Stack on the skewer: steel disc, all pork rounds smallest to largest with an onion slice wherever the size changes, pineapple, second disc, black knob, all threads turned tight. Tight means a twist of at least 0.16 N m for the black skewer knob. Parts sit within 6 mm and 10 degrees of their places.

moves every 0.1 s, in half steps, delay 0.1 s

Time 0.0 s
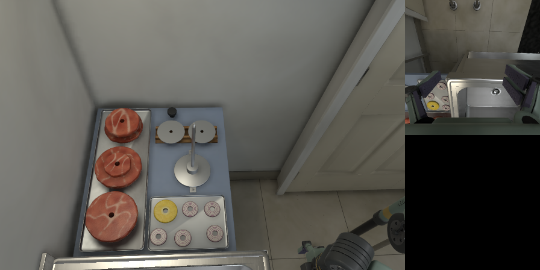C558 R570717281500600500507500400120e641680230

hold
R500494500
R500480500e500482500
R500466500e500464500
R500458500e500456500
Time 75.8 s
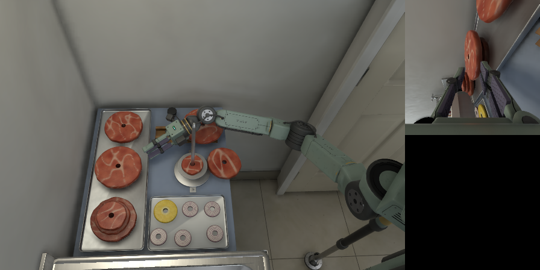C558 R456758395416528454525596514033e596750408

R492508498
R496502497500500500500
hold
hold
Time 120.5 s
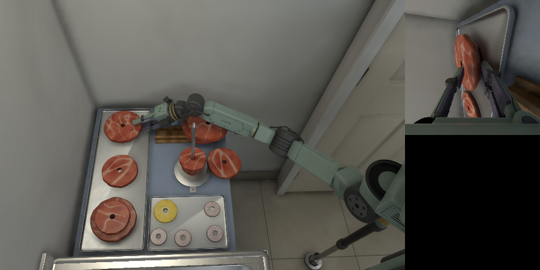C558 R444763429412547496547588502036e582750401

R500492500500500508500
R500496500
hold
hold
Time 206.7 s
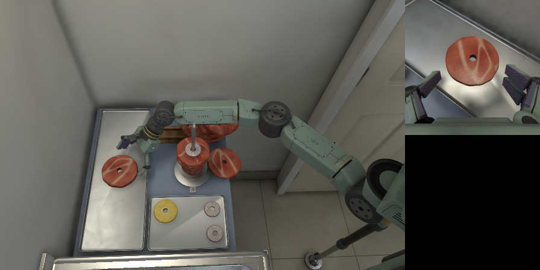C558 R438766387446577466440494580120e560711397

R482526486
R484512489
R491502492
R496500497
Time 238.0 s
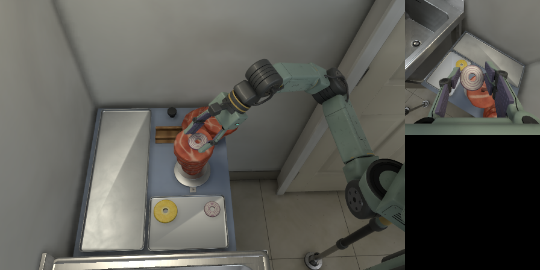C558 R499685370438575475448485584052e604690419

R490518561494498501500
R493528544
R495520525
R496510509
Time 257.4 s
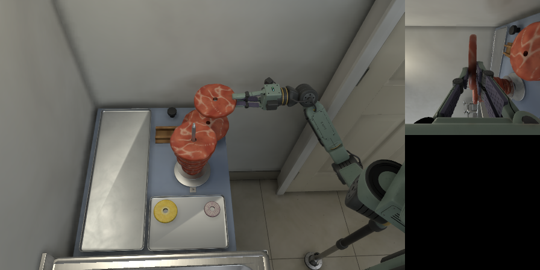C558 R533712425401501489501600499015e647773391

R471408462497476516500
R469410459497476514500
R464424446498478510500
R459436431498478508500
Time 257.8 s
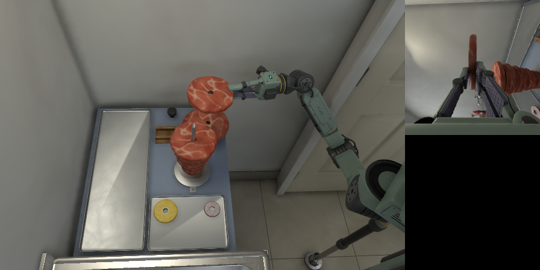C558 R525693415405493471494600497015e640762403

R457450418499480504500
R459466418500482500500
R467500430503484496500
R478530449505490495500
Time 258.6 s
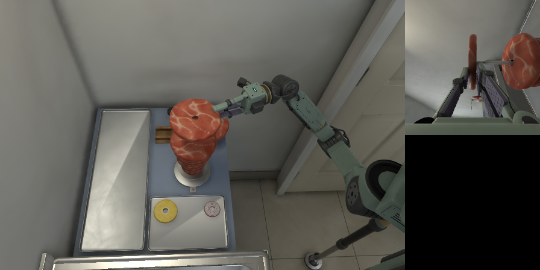C558 R514692393411497455497600499015e632758408

hold
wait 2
R500510500
R498520502
R498528502
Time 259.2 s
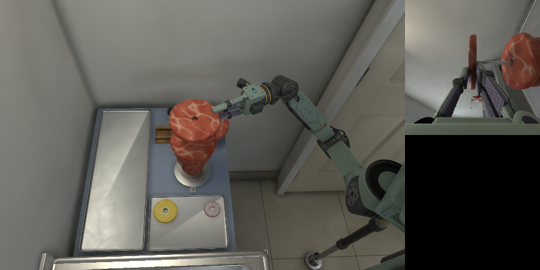C558 R514694393410497456497600499015e632760406

R498536500
R500542498
R500546500
R500552500
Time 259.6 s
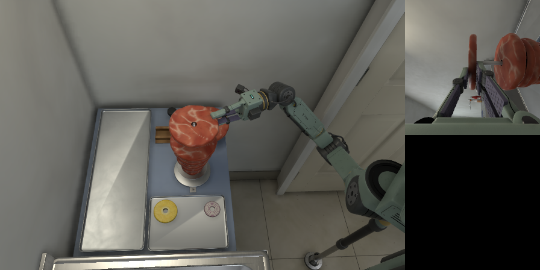C558 R513701393410497456497600499015e632765403

R500554500
R500542498
R500528500500500500510
R500512500500500500507
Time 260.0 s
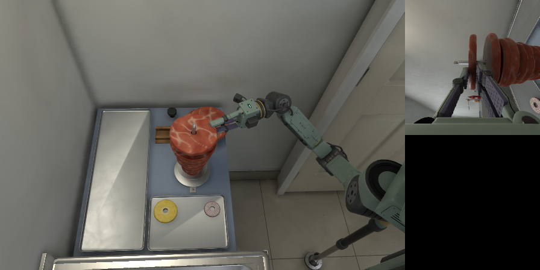C558 R514713393410497456497600499015e634773395

R500502500500500500500
hold
hold
hold
R511500506
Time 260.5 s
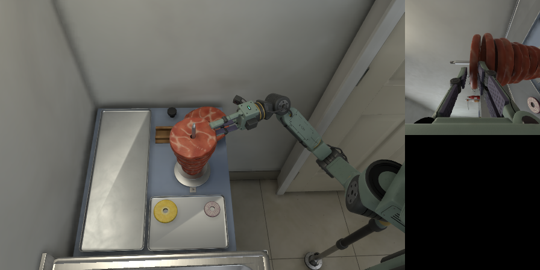C558 R513714393410497456497600499023e634773395

R526500513
R544498523
R558498526502498500500
R560502514512496500500
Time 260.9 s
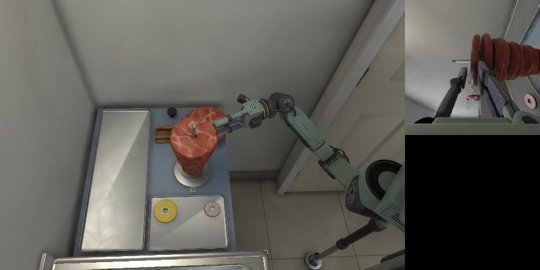C558 R520714396410497456497600499023e638774393

R553506490522490500540
R533506468529488500540
R513508454533486498540
R502510449535486499538
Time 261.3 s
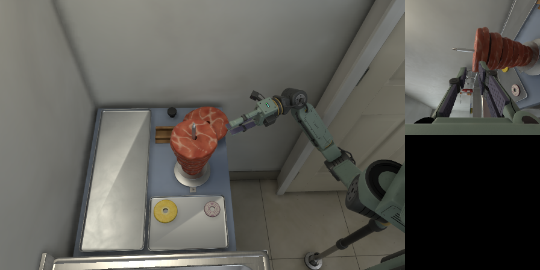C558 R530715393414505450497599516032e642773393

R498512449535486501500
R498512447533486500500
R498512447533486500500
R498516451533486500500
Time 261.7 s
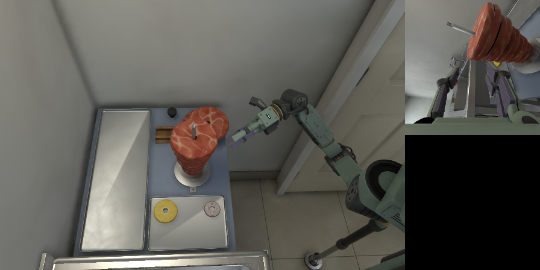C558 R530717381419519444494591541066e641769397

R495518452533484500500
R495520456533484498500
R492520458533484500500
R486520458533484500500
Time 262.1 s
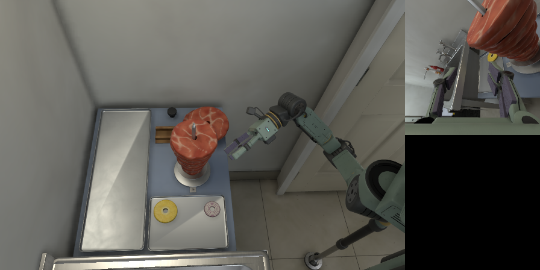C558 R529721371426534442488578561066e638764403

R481522462533484500500
R479526463531484500500
R476526465530482502500
R475530464532482502500
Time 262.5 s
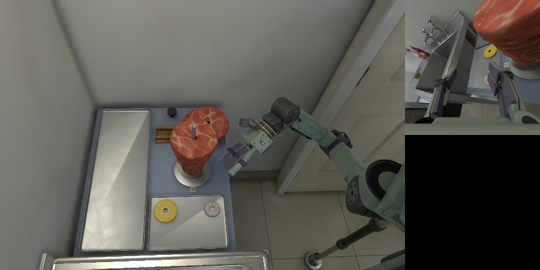C558 R524727362433548443478561576066e631757409

R474534466530484502500
R476538467530482502500
R480542469532482502500
R484540476532482504500
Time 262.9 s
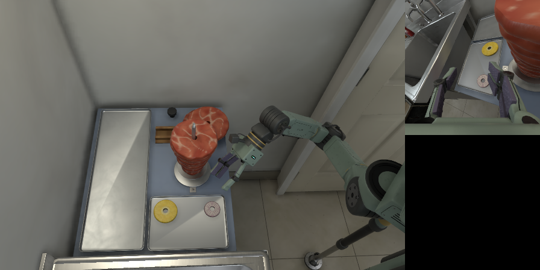C558 R519735355440560447466541585066e623751412

R489538482530480504500
R497536485530480504500
R500532490530480504500
R504530493530480504500
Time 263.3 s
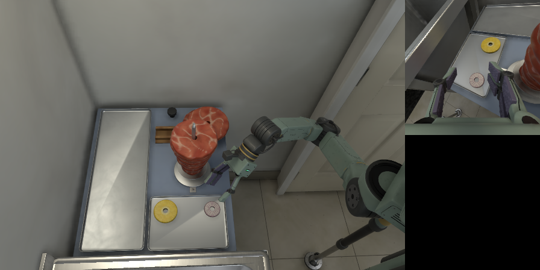C558 R517743351446570454452520586066e618747414

R507530495530480504500
R507532495530480504500
R505536493528480504500
R502540490524484503500e488500500
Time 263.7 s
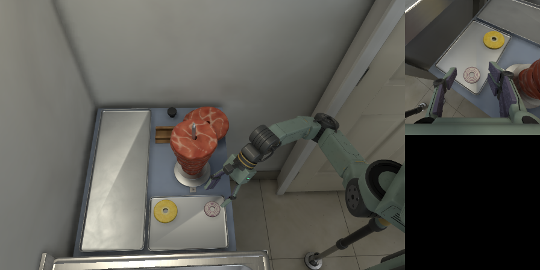C558 R518749350450577461440501580066e617744415

R498544489518488502500
R495534493510494502500
R495522495504498501500
hold
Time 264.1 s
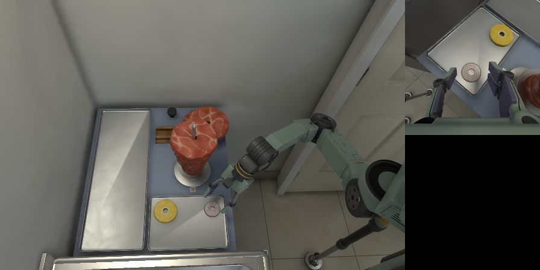C558 R518758348451581468433489574066e615745415

hold
R500500500
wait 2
R498508498
R495518495
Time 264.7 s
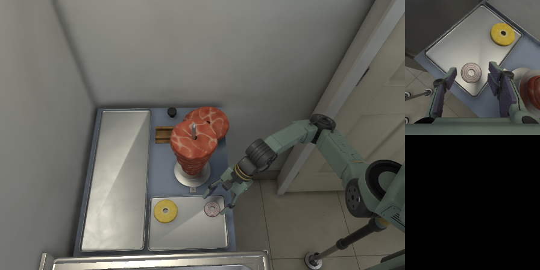C558 R517759347452581468433489574066e615745415

R489528492
R488534489
R489530492
R493522493
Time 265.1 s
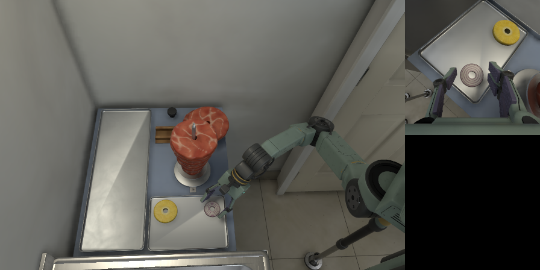C558 R515765346452581468433489574066e614748413

R497512495
hold
hold
R500498500500500500484
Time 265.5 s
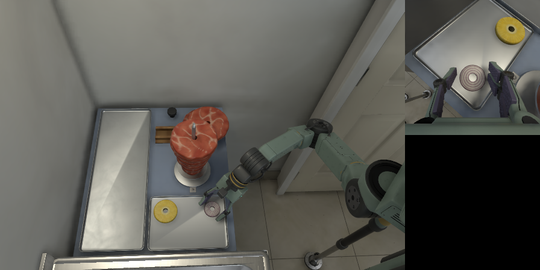C558 R514768345452581468433489574066e614749413

hold
R500500500
hold
hold
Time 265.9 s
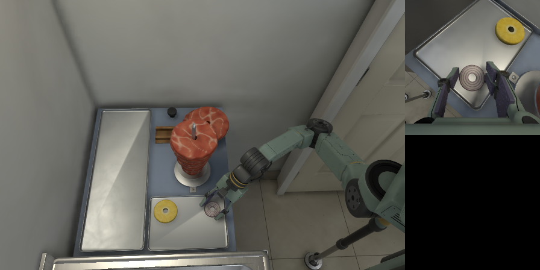C558 R514768345452581468433489574054e614749413

hold
hold
hold
R500488500500500500497
R500470502
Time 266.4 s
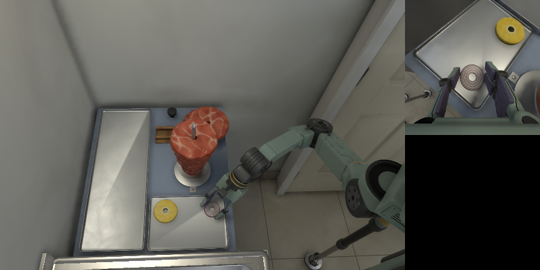C558 R514768345452581468433489574052e614749413

R499440504
R499418506
R498404512500500502500
R496398518499500504500
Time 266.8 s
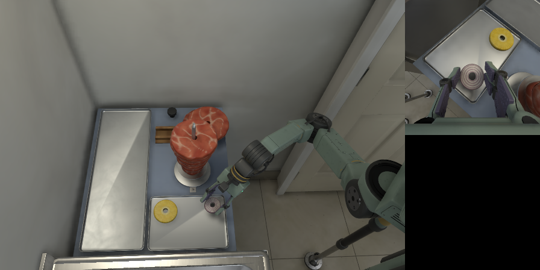C558 R514753346452581468433489574051e609739416

R495394517e475444513
R495394513500502502500
R496396511500504502500
R493394513502504502500
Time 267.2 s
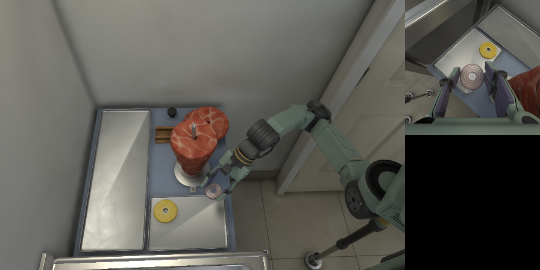C558 R513729349449580468434488574051e603724419

R491394515502504500500
R491398516500506500500
R481404533500508500500
R472414549500508500500
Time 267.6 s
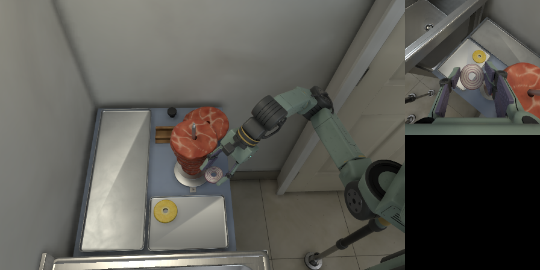C558 R512706353448580471437487577051e598707419

R465422560500508500500e483454493
R464426568502508500500
R463432570502508500500
R463440572500508500500
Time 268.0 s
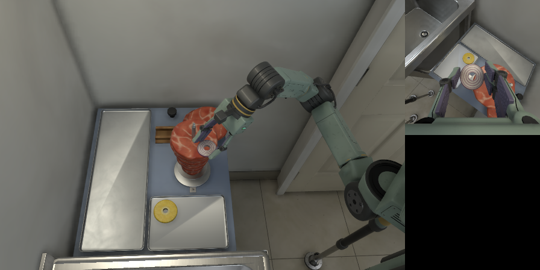C558 R504689367447581475442487580051e595697418

R466480567498508498500
R470520557498506498500
R477530544
R487522526500502500500
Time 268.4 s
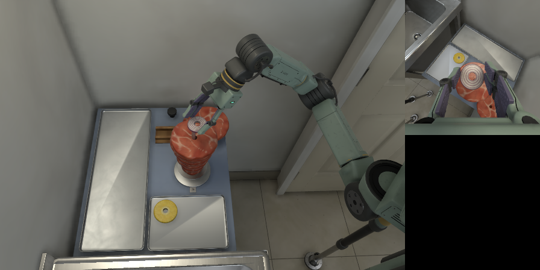C558 R497686381447582476445489583051e594696417

R496510509
R499502504
hold
hold
